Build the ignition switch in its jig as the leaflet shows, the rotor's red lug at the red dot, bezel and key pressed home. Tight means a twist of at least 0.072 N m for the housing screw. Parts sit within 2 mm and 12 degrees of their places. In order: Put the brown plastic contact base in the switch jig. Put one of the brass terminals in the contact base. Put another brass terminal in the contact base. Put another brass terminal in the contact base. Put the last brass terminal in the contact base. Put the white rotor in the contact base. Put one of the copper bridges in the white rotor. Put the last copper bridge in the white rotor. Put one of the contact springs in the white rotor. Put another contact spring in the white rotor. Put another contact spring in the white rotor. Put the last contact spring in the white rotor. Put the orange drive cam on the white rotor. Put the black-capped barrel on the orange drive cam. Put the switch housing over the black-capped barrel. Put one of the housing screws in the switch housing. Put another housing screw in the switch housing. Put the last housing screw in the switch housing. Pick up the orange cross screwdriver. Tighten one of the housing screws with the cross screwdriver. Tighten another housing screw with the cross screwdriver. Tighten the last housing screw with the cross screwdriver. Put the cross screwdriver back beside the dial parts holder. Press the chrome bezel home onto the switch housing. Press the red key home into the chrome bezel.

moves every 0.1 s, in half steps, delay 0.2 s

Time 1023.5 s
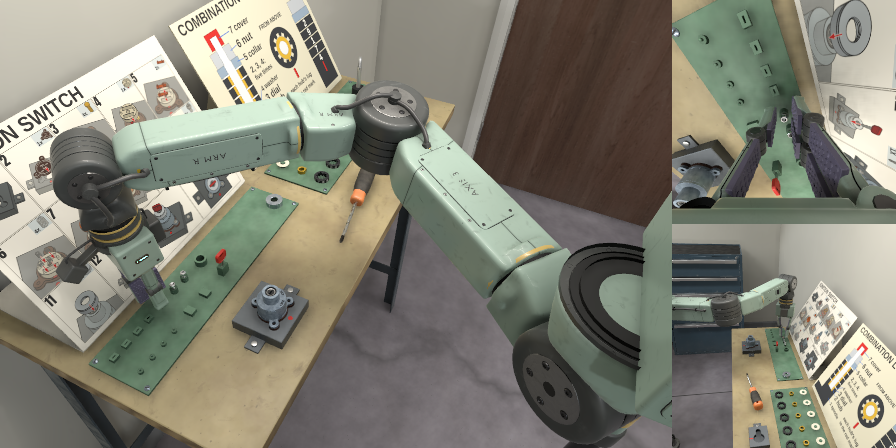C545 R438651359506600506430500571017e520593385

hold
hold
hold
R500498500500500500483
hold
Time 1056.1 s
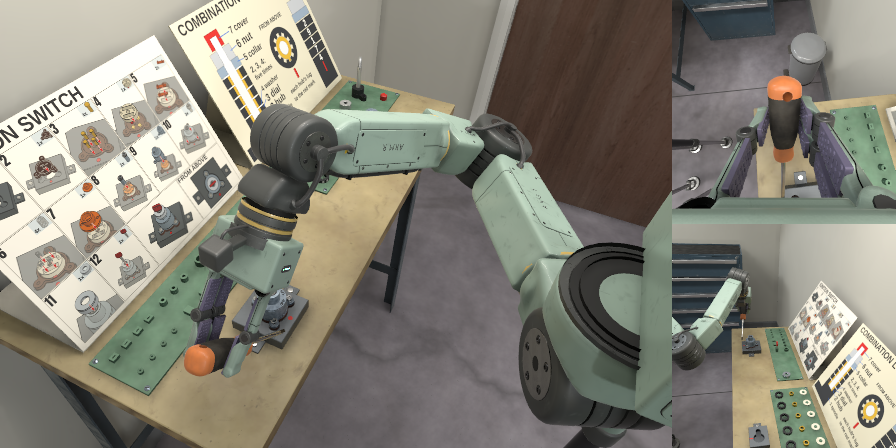C545 R471625319469578446413500550032e560613399

R511508523504500500500
R512496525508500496500
R512484525516500493500
R512478525521500491500
R514472529525500488500
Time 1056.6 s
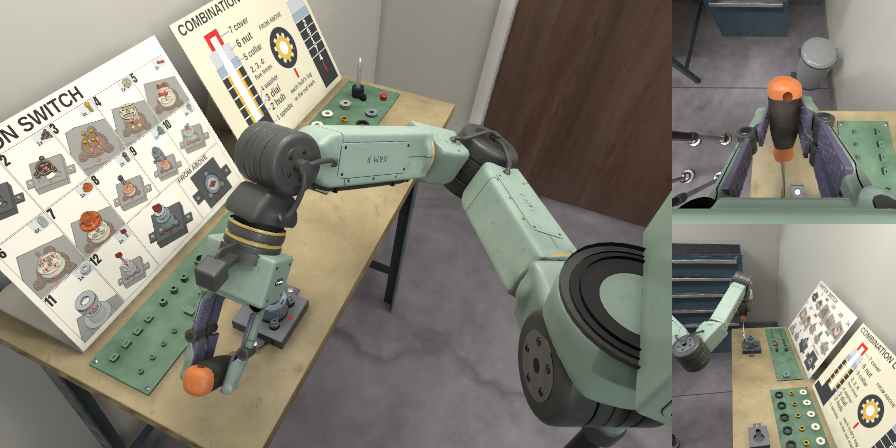C545 R471629318473578443409500542032e558616398

R514472531525500488500
R516474533525500486500
R516476535527500486500
R518478537527500486500
R518480539527500488500
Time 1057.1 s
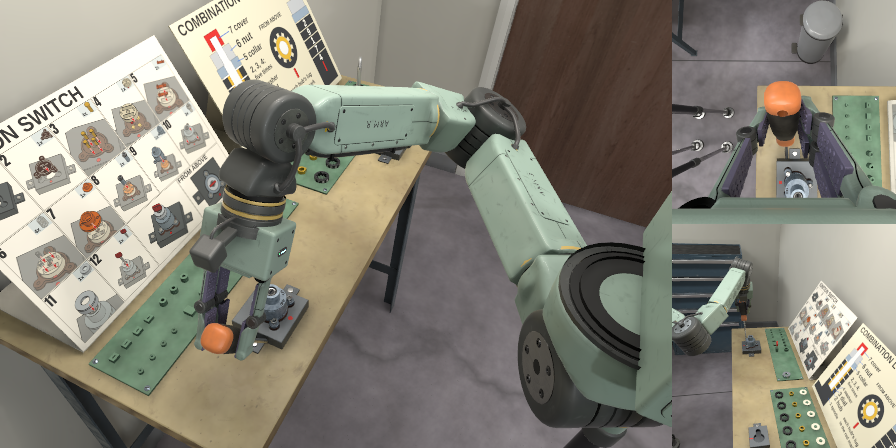C545 R475622326481590460409500542031e556600398

R518484539527500488500
R516486539527500488500
R516490537525500488500
R516494535523502489500
R516496531519502491500
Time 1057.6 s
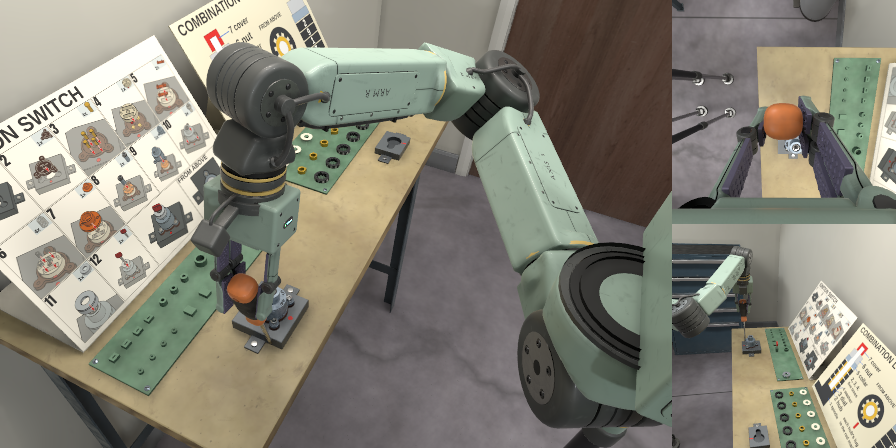C545 R479618335491598482409500542031e555585395

R514496525517500491500
R509498519514500493500
R505500512510500495500
R502500506
hold
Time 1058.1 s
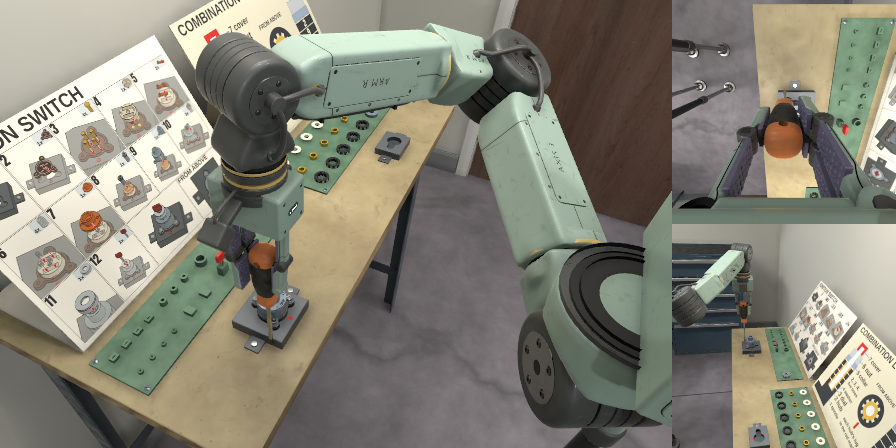C545 R483616343499600498410500543031e556578393

hold
hold
R500500500502500500490
hold
hold
hold
